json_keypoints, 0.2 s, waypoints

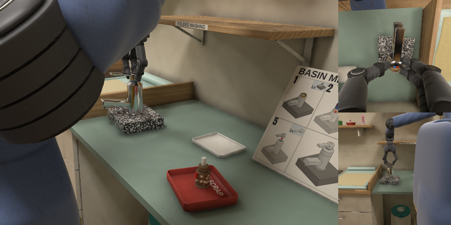R 629 286 186, 0 0 -100, 27 96 0, 24, tips 0 -23 176, 15 25 178, -15 22 177. Camera -50 -581 439, 66 67 -34, 72 -69 3
{"arm": {"points": [629.4, 286.3, 306.3, 623.3, 264.6, 186.3, 635.0, 307.2, 186.2], "thumb": [0.0, -23.1, 175.6], "index": [15.2, 24.8, 177.7], "middle": [-15.2, 22.3, 177.3]}}

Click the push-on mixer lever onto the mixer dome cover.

{"arm": {"points": [627.6, 286.5, 296.6, 623.4, 272.3, 176.7, 631.0, 300.2, 176.6], "thumb": [0.0, -0.5, 165.9], "index": [15.2, 3.8, 169.8], "middle": [-15.2, 5.5, 171.4]}}
